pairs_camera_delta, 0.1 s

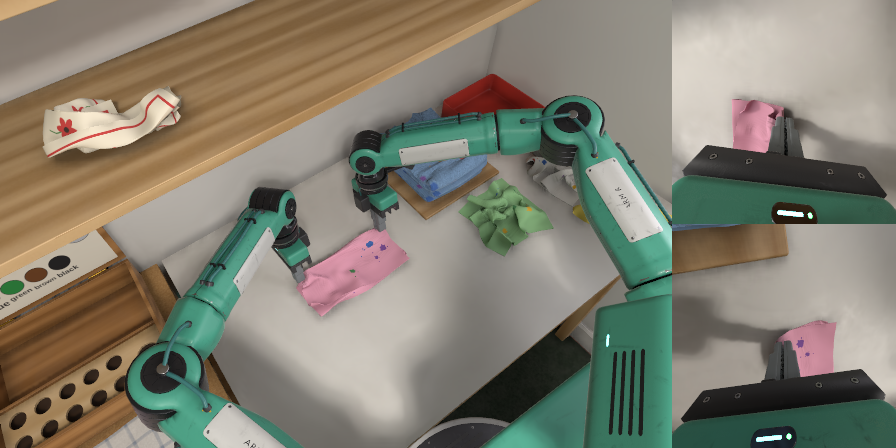R 103 2 1091, 18 71 68, 54 51 -67, 2. L -84 113 1029, 18 71 68, -54 -51 67, 2. Base. Camera 938, -7 -58 -81

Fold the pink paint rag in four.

R: position x=+8 y=-3 z=-27 rotation rx=+1.6 ry=-1.2 rz=+0.7 grip=-2 | L: position x=+8 y=-4 z=-28 rotation rx=+1.5 ry=-1.2 rz=+0.7 grip=-1 | base forward=+0 left=+0 turn_left=+0.0
